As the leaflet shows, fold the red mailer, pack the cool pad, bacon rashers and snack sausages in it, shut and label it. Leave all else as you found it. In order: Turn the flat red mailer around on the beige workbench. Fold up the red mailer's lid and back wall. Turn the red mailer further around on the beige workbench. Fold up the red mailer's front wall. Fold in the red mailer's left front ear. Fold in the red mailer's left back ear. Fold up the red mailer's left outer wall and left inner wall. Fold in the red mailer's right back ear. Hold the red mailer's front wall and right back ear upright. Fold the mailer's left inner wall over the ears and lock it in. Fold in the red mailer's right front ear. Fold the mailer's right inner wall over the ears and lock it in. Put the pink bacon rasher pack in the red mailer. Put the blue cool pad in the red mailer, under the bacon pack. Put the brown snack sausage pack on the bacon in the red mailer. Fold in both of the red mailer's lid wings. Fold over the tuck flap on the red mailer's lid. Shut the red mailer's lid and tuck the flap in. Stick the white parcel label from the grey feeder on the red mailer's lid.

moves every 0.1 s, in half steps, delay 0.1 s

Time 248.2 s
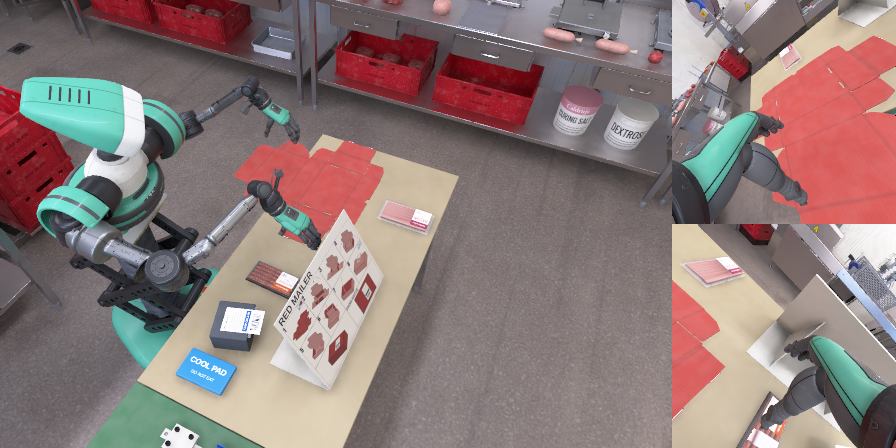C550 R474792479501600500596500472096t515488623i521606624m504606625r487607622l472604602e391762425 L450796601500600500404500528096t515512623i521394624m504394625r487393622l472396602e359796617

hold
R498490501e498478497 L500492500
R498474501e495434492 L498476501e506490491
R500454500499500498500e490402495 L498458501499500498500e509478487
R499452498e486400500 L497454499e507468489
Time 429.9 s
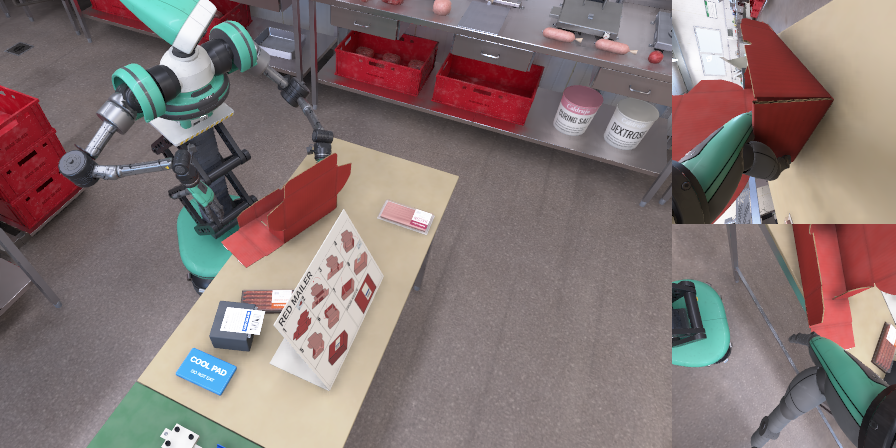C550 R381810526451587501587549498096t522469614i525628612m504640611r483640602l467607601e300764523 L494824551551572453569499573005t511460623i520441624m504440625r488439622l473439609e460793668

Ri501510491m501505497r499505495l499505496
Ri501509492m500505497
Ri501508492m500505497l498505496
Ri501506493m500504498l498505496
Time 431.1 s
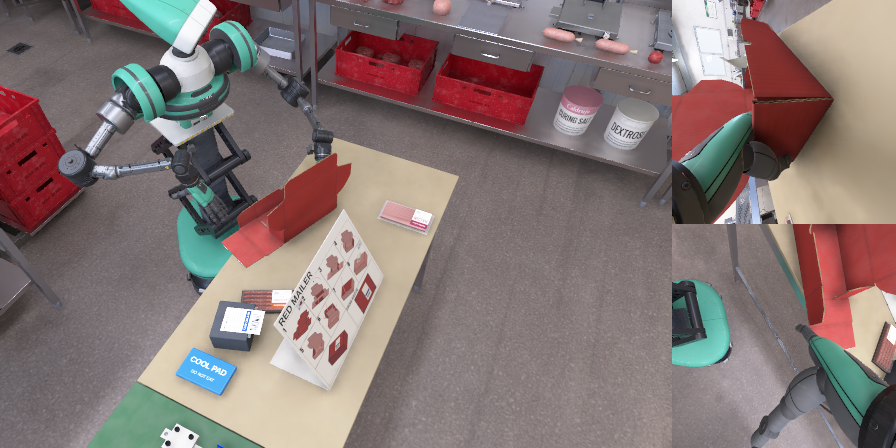C550 R381810526451587501587549498096t522469614i527644595m504654602r482644597l464617592e300764523 L494824551551572453569499573005t511460623i521441624m504440624r488439622l473439609e460793668

Rm500500499l499504495 L500498500t499500500i500500501m500501500r501500500
Rl499504495 L500496500t500501500i500499500m500499500r500499500l500499500
Rm500500501 Lt500501500i500498500m500498500r500498500l500498500
Rl498504495 L498496501506500506500t500501500m500497500r500497500l500497500
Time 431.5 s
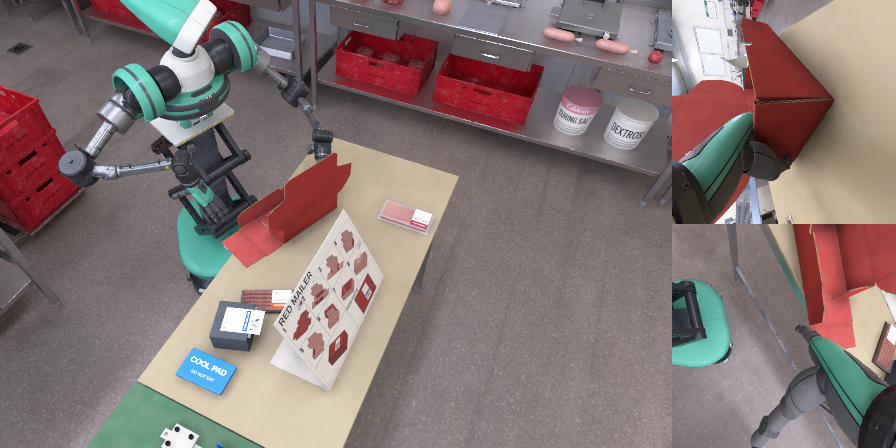C550 R381810526451587501587549498096t522469614i527643597m504654601r482644597l464619590e300764523 L494824551551572453569499573008t511462624i521439624m504438624r488438622l473438609e460792669

Rl498504495 L490496504520500516500t500502500i500497500m500497500r500497500l500496500
Rm500499500 L486494504530500526500t502513500i500491500m500491500r500492500l500490500
Rm500501499l499504495 L483494503532500529500t503521500i500484501m500486501r500489500l500488500
Rm500500499l499504495 L483494503535500530500t503523500i500481501m500482501r500485500l500483500
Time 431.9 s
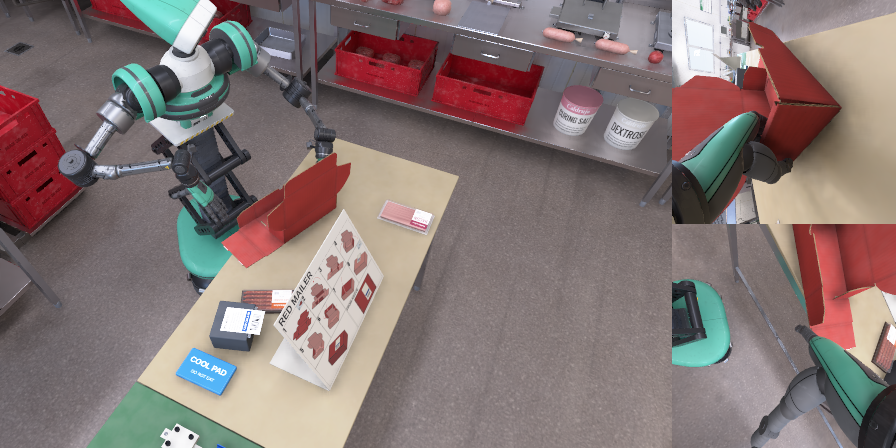C550 R381810526451587501587549498096t522469614i527643597m504654602r482644597l462621588e300764523 L492824553539586467569497573029t513473624i521430625m504429625r488430622l473428609e464789662

Rl499504495 L482496504535500530500t502520501i500480501m500482501r500483500l500482500
L484496505535500530500t501518501i500481500m500482500r499482500l500483498
L484498505535500530500t501518501i500482500m500482500r500482500l500486496
L483496503535500530500t500516500i500488500m500485500r500484500l500490496
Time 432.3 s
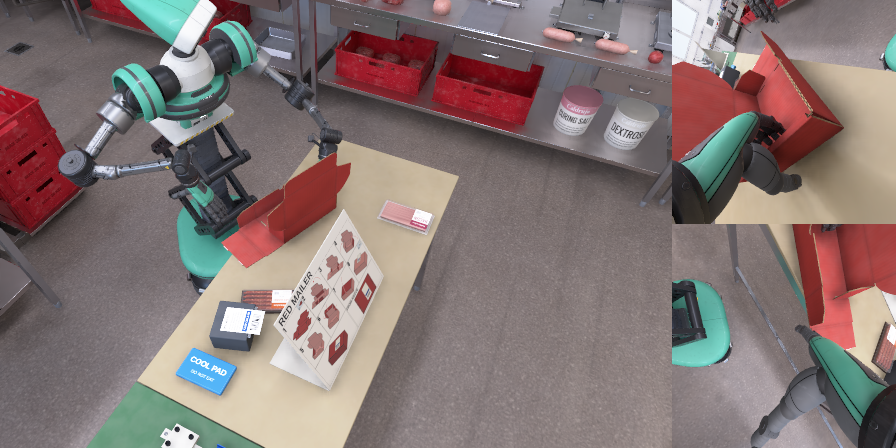C550 R381810526451587501587549498096t522469614i527643597m504653602r482644597l461625583e300764523 L488824555520598490570493571078t515499625i521404626m504406626r487408622l473408608e466784651

L483498503535500530500i500493499m500492500l499490496
L488498503527500523500i500499499
L494498501514500510500
hold
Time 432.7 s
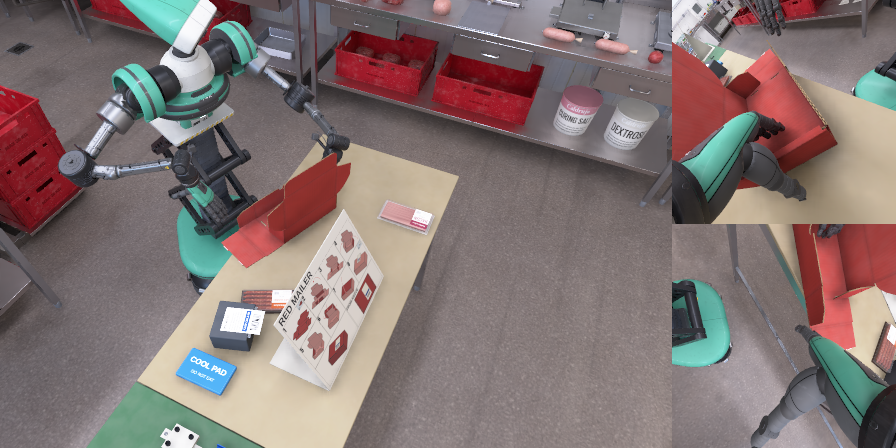C550 R381811526451587501587549498096t522469614i527643597m504653602r482644597l461625583e300764523 L485824556504600509571491570093t515508624i521401626m504398626r488398622l472399604e466779641

hold
hold
hold
L500504500
L500520500
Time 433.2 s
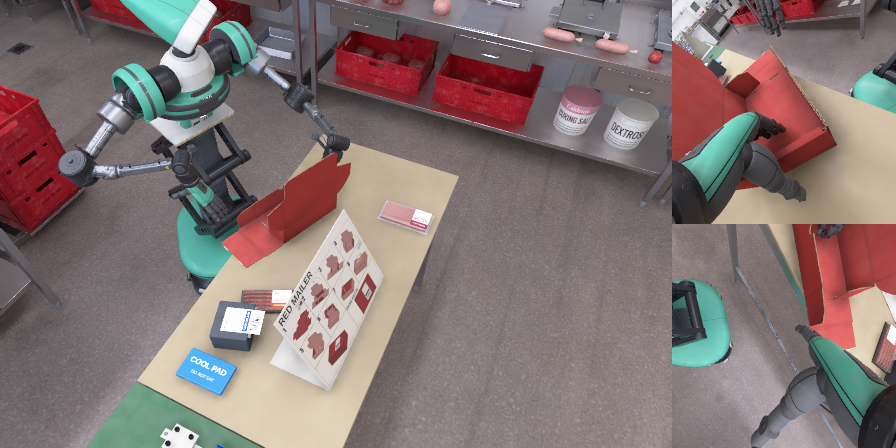C550 R381810526451587501587549498096t522469614i527643597m504653602r482644597l461625583e300764523 L484824556505600509571491570093t515508624i521402627m504398626r488398622l472399604e466779641

R500498500 L499536503
L499536503
L500534504
L502532503
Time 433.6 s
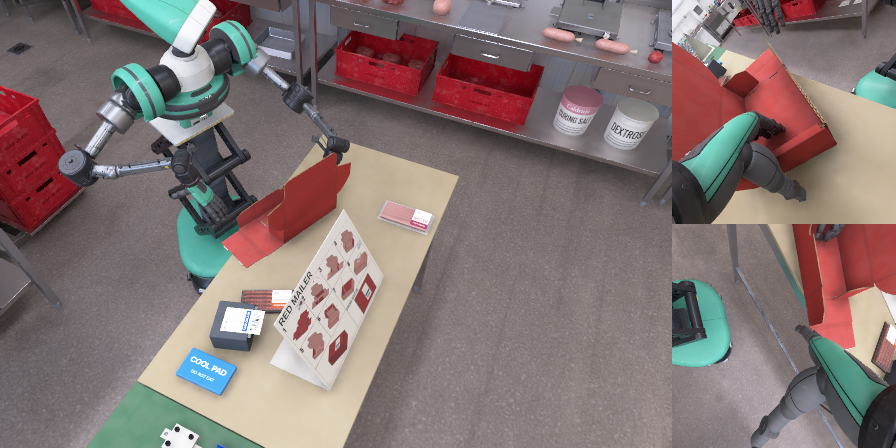C550 R381810526451587501587549498096t522469614i527643597m504653602r482644597l461625583e300764523 L484826556504600506571493570092t515508624i521403627m504399624r488398622l472399604e466780641

Li500494498m500498502
Li500493498
Li500493497m499497502
Li500493497m499497503
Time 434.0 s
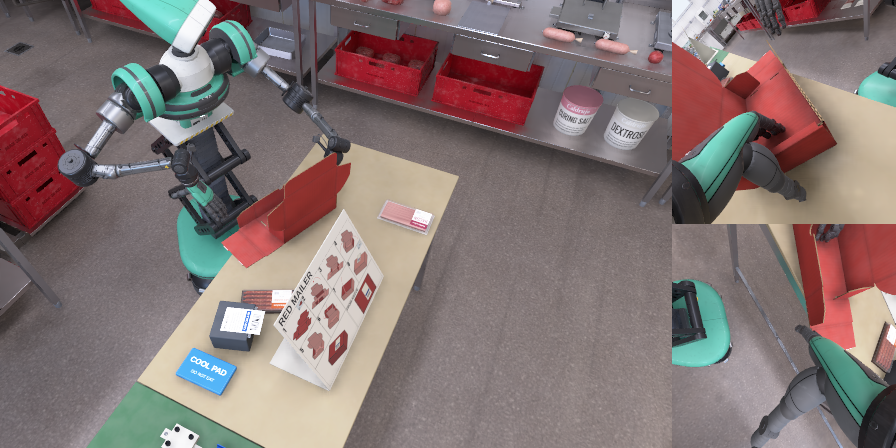C550 R381810526451587501587549498096t522469614i527643597m504653602r482644597l461625583e300764523 L484827555503600504572495570093t515508624i521400626m504400624r488398622l472399604e466781641

Re504520507 L500532504
Re507540515 L500536504i501495497m499496503
R503502498e510554520 Li501495497
Re515558524 L502538503i501494497m499495503
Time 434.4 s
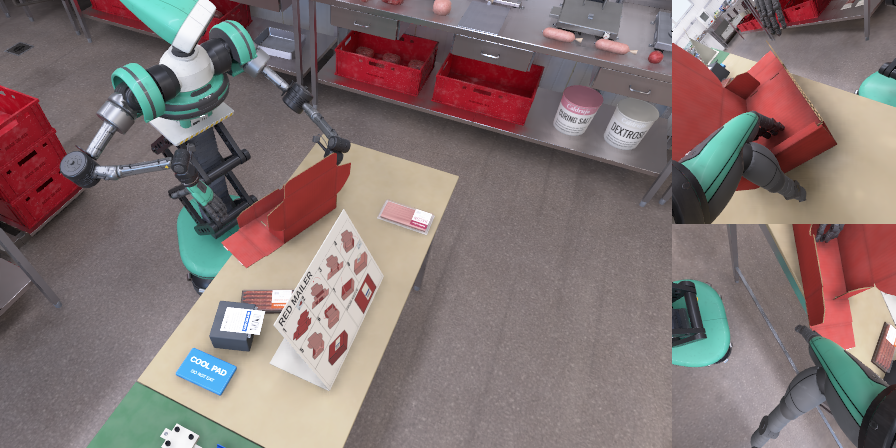C550 R381810526452588501588548498096t522469614i527643597m504653602r482644597l461625583e301771526 L484827555502600503572496570094t515508624i521399626m504400624r488398622l472399604e465781641

Re515556524 Li501494496
Li501493496m498494503
Li500500499
L500538504i499503502m498493504
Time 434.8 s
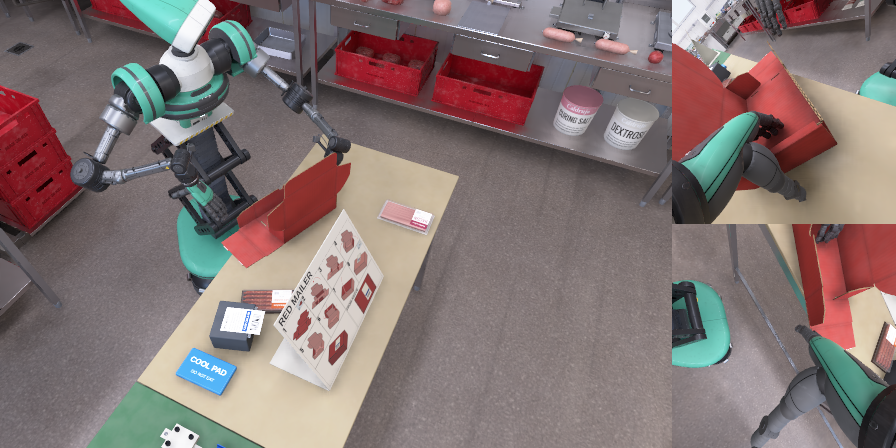C550 R381810526452588501588548498096t522469614i527643597m504653602r482644597l461625583e303778529 L484827555502600503572497570096t515508624i522393622m505400624r488398622l472399604e465781641

Li499505503
Lm498492503
R516504511501504502500
R556510555501514502500e556524491 Lm497491502
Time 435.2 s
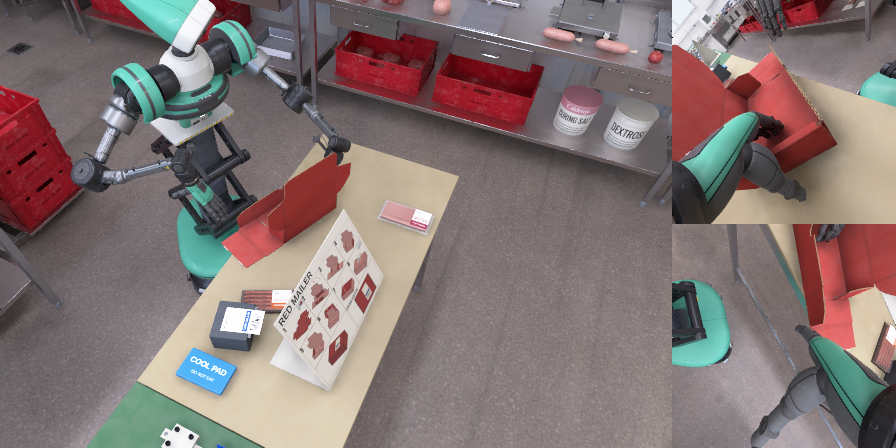C550 R381810527451587501587549498096t522469614i527643597m504653602r482644597l461625583e304778529 L484826555502600502572497570094t515508624i521397625m505400626r488398622l472399604e466781641

R583512573501518502500e584522480 Li500501500
R574508520e572508479 Lm497490501
R553504453500500500500l500499500e544498484 Lm497490501
R548504423502492496500 L498542501516498495500m497490501
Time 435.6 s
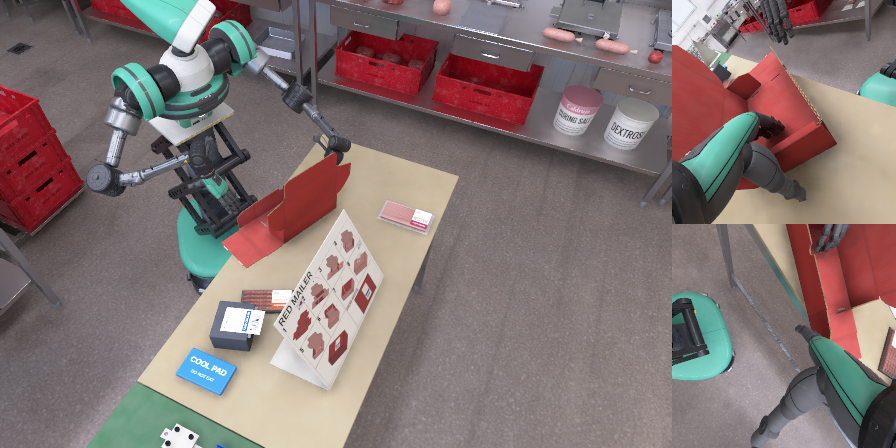C550 R394812535450587505586550490096t522469614i527643597m504653602r482644597l461625583e318781525 L485826556502600502572497570094t515508624i521399625m504399626r488398622l472399604e466781642

R554506431501486490500 L498540501
R556512451499484487500r500501500l499502497
R553514467498482485500r499501500
R543514478500480486500m498502498r500501500 Lm497489500
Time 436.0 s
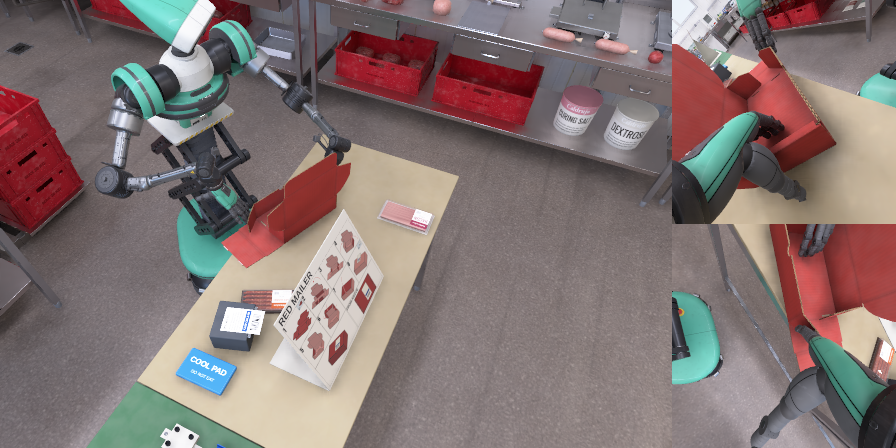C550 R404813523456590501590544499096t522469614i527643597m505652603r482645597l462623586e324782524 L484826556501600502571497570094t515508624i521399625m504399626r488398622l472399604e466781642

R537512484501480487500r500499500
R541508486502478492500i500503496m498502498r500501498
R548504494500476496500i501507492m500501500r500503496
R556502510501472497500i502510488m501500501
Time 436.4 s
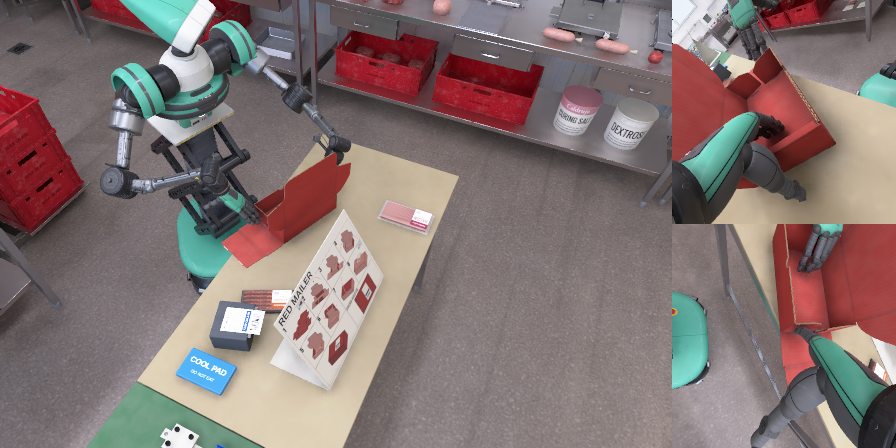C550 R412814520463593495592538513096t522469614i525641599m503654601r482643600l462624585e329782524 L484826556501600503571497570094t515508624i521399625m504399625r488398622l472399604e466781642

R553504524500468500500i504508489m501499501
R539504525500468500500i504504493 Lm497489501
R525504517500472500500i504498502m500501498
R511504507i503492510m500504495
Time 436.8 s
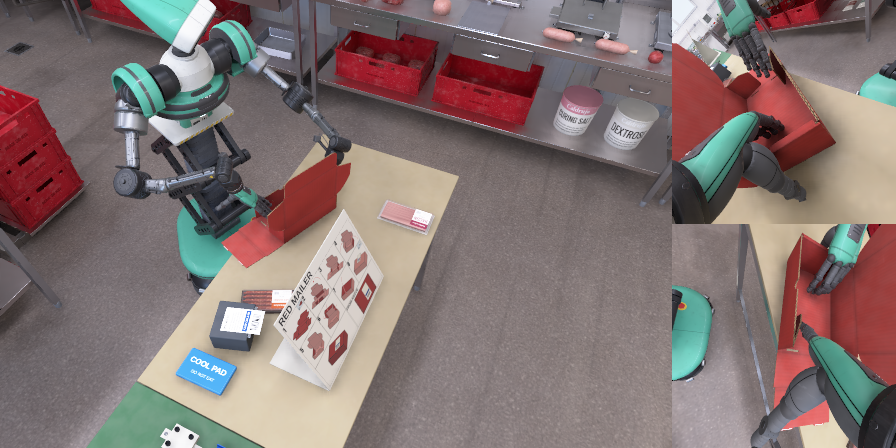C550 R421814525465593486587537532096t522469614i528650588m504651605r482646597l462624585e338783525 L485827556501600503571497570095t515508624i521399625m504398625r488398622l472399604e466781642

R504502502503494501500i502491512m500505494
Ri501491511
R493504488501504502500i501491510m500502498
R472506466499522503500i501491509
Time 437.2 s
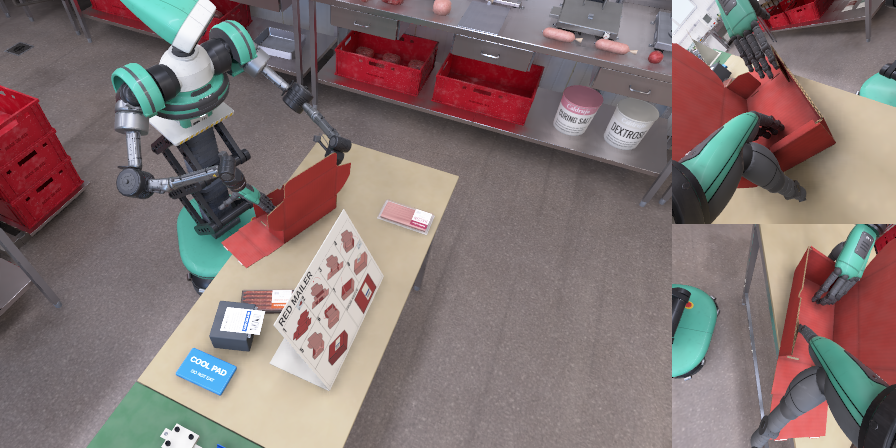C550 R422814526466593486586537536096t522469614i527642598m504656599r482646597l462624585e338783525 L485827556501600503571497570095t515508624i521399625m504398625r488398622l472399604e466781642

R450506454500536500500i501495505m500499501
R441510466501538494500i500503497m500498502 Lm496490501
R446514489503532489500i500511489
R454518503504524483500i500508492e416506520
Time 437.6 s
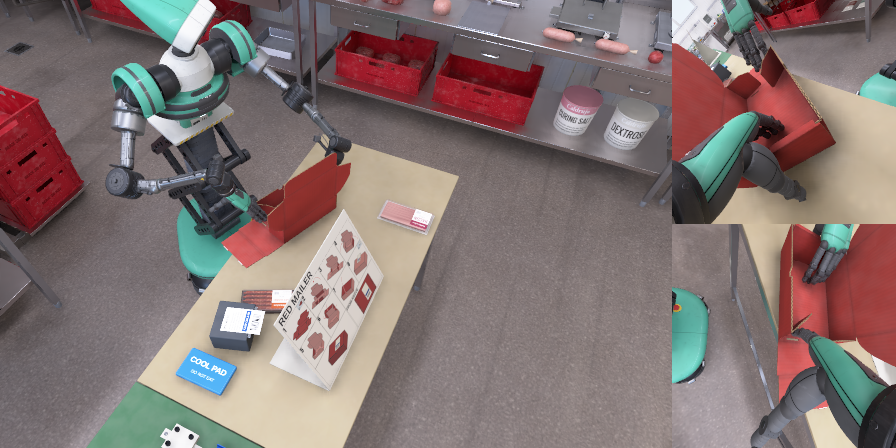C550 R411815520466594494593534515096t522469614i527638603m504654601r482646597l462624584e323782525 L484826556501600503571497570094t515508624i521399625m504398625r488398622l472399604e466781642

R457524499503520482500i499503496e410502526
R439534474502522477500e386478529
R420542451501524476500e366450532
R419542466500526477500
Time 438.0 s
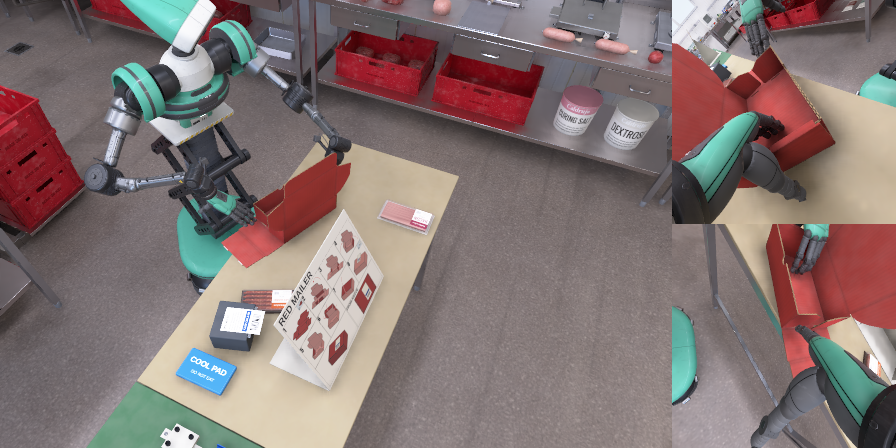C550 R400820518481598500598519500096t522469614i526643597m504654602r482646596l461624584e300778531 L485827556501600503571497570095t515508624i521399625m504398625r488398622l472399604e465781641

R437538502498528482500
R454534531498530485500e421474552 Lm497489501
R454540543497534483500e428524597 L500540500
R446548546497538481500e430548636
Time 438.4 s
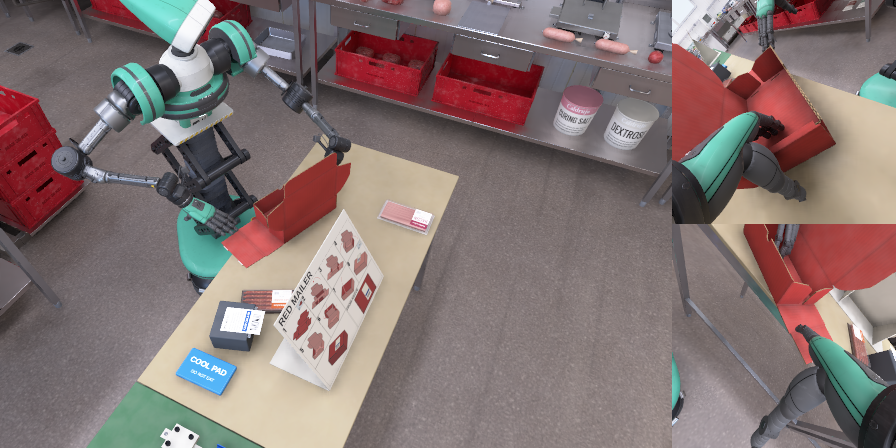C550 R388827520495600500598505479096t522469614i526643596m504654602r482646596l461624584e282773543 L484827556501600503571497570094t515508624i521399625m504398625r488398622l472399604e466781642

R452562537496538482500
R477582527494532483500
R512586511491526482500 Lm497489501
R543576497489524483500
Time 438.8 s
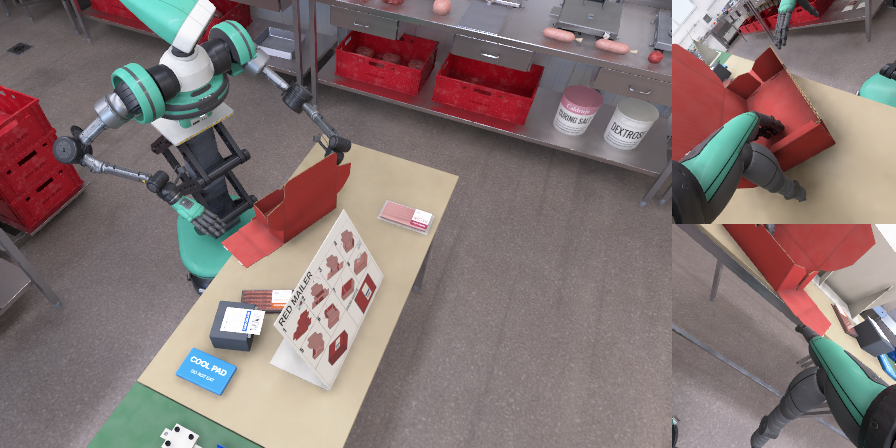C550 R380840527510599496589489456096t522469614i526643596m504654602r482646596l461624584e276784569 L484826556501600503571497570094t515508624i521399625m504398625r488398622l472399604e466781641

R565548476492522486500
R576520455495516492500
R561502455498510497500
R533500474r500501499
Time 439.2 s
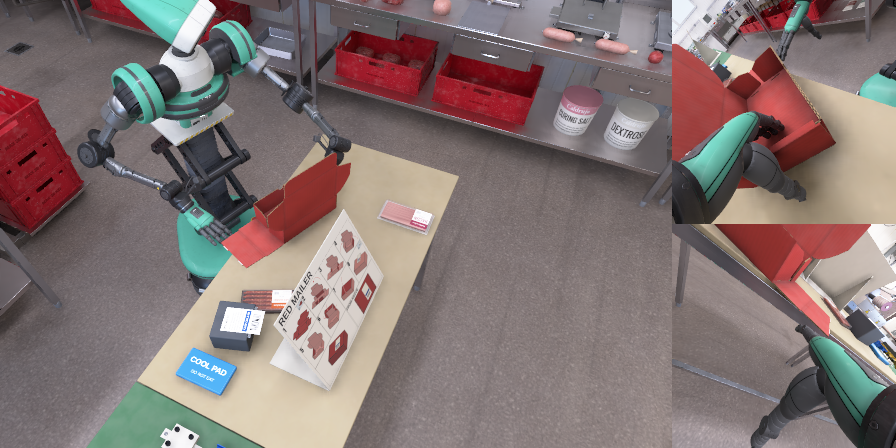C550 R393848521518598488581479445096t522469614i526643596m504654602r482646596l461625584e290798574 L485826556501600503571497570095t515508624i521399625m504398625r488398622l472399604e466781641

Lm497488501
Rm501500500
hold
Rr500499500 Lm496488500
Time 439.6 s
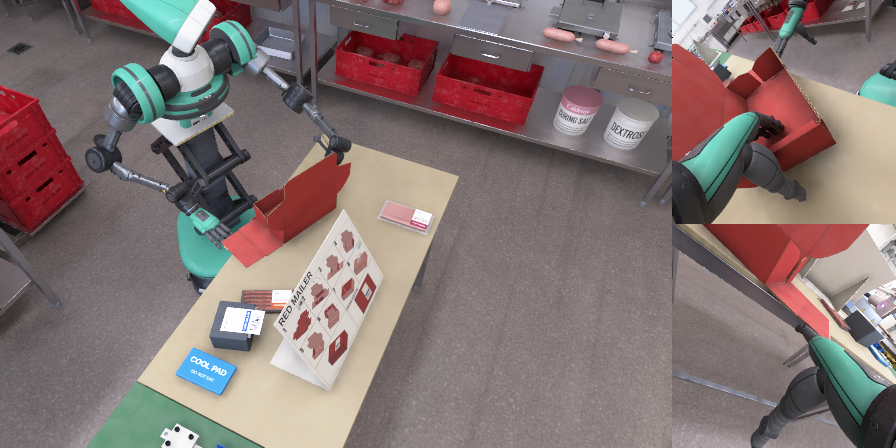C550 R395847520517598488580479444096t522469614i526643596m505654602r482647595l461625584e291799574 L485826556501600502571497570095t515508624i521399625m504398625r488398622l472399604e466781641

R503504493
R505506492r500498502
R504506491
R503506493r500499502
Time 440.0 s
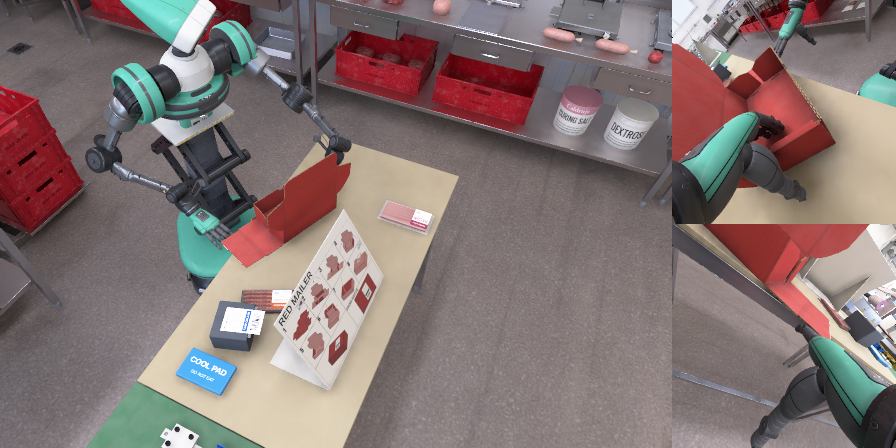C550 R395848519517598488580479444096t522469614i526643596m505654602r482645597l461625584e291799574 L485826556501600503571497570095t515508624i521399625m504398625r488398622l472399604e466781642

hold
hold
R508474502502496503500
R512444504505490508500r500500499
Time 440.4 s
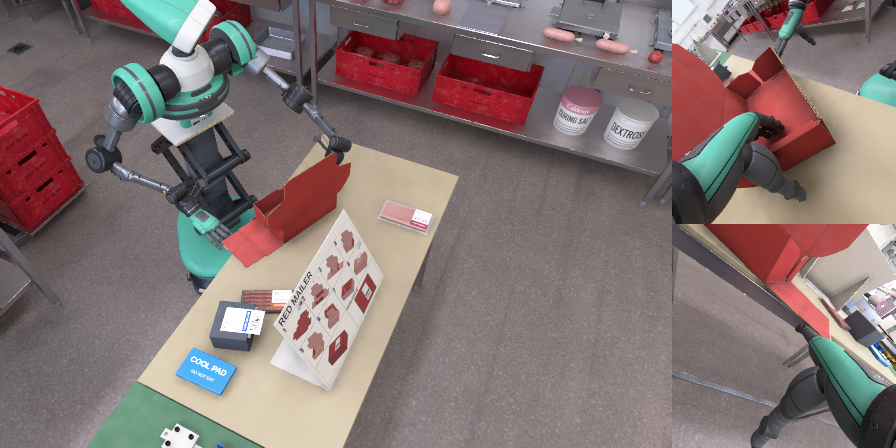C550 R395846520517598488581479445096t522469614i526643596m505653602r482645598l461625584e291799573 L485826556501600503571497570095t515508624i521399625m504398625r488398622l472399604e466781642

R509426492508480514500m499500500
R503426479510468515500
R510422468509454518500i501502499e503438373
R522422460509444518500i502501500e525436371 Lm497492501
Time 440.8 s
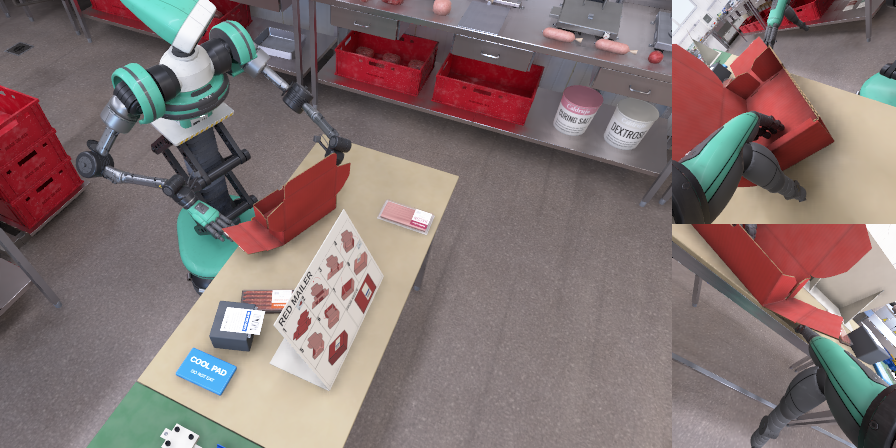C550 R396831518508600496592491463096t522469614i526642598m504653602r482645597l461625584e290791553 L485827556501600503571497570096t515508624i521399625m502393624r488398622l472399604e466781641

R536426459505442516500i503502498e549450387 Lm498495501
R548434460503442512500i503502497e569468407 Lm499498502
R561446469504444510500i502505494e588488426 L498540504m500502502
R568454476503448508500i500505494e600498442 Lm501505503
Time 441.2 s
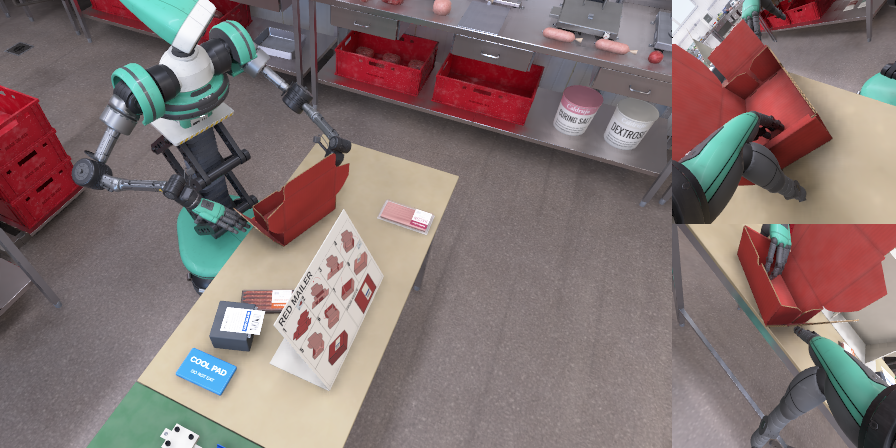C550 R404817511498600499600502503096t522469614i528642599m504653602r482645597l461625584e303783533 L484827555501600502571498570096t515508624i521398625m502387623r488398622l472399604e465781641

R559462484501458506500i499505493 L499540506m501508503
R543466490500470504500i498505493 Lm502510504
R523480495499484503500i498504493 L499540506m502512504
Ri499503495 Lm502514505
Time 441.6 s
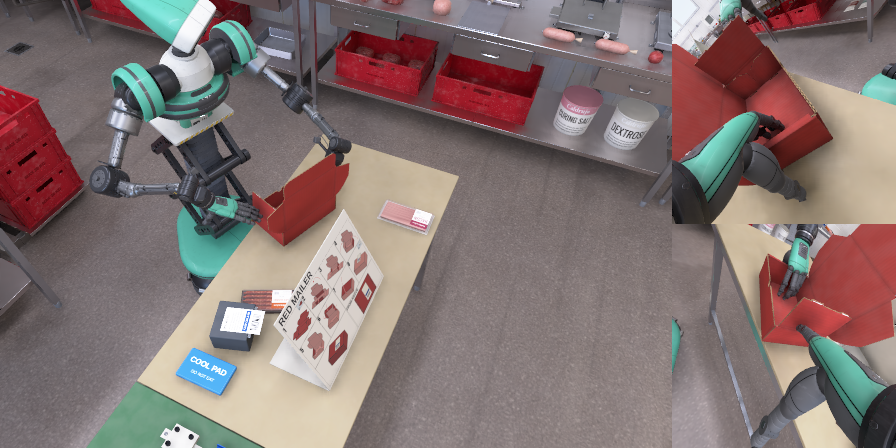C550 R413810509494600499596506526096t522469614i525646594m504653602r482645597l461625584e317783527 L484827555501600502571498570096t515508624i521399625m502388623r488398622l472399604e465781641

Ri502501498 Lm502516505
Ri505499502 L500542507m502517505
R505502497t493522510i497481517m500478517r504482514l509498503 Lm502519505
R512496493501494497500t493527510i496476520m500445523r505468522l510494507 Li500499500m502520505
